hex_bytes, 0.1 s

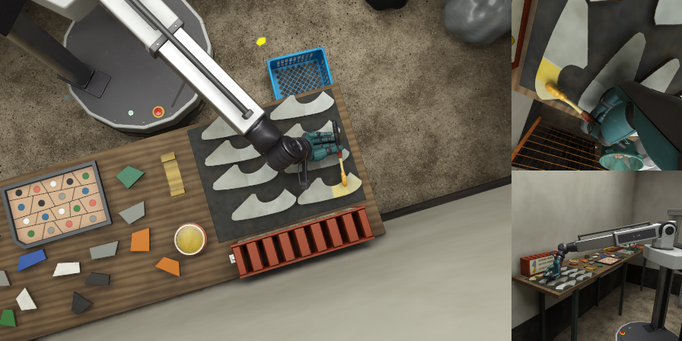R 215 1295 175, 94 28 19, -31 95 9, 6, tips 14 36 122, 20 57 122, 4 56 123, -13 54 120, -28 55 107. Base. Camera 2144, 0 100 9, 100 0 0

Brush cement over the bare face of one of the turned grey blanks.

8077F97F5800800800FFF80C8047FF7FD81B807800800800800800800800800800800800800
